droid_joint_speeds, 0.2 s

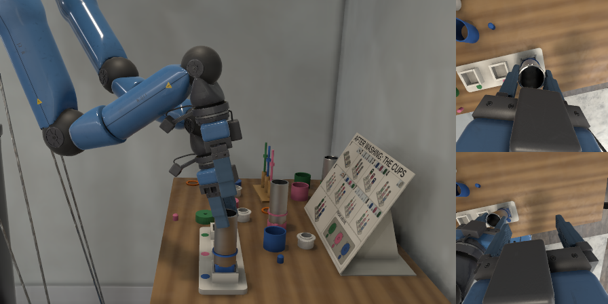R joints 17 14 110 0 -110 -17, 524 -353 292, 24 -8 -97, -1 -100 7, 94. L joints -46 39 45 -7 -68 26, 535 -226 164, 27 -12 -95, -38 -92 1, 51. Torso joints 818. Base. Camera 474 -1197 586, 6 96 -27, 100 -5 3

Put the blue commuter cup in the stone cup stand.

[0.00, 0.00, 0.00, 0.00, 0.00, 0.00, 0.00, 0.00, 0.03, -0.18, -0.02, 0.16, 0.03, 0.57, 0.000, 0.000, 0.000, 0.00]
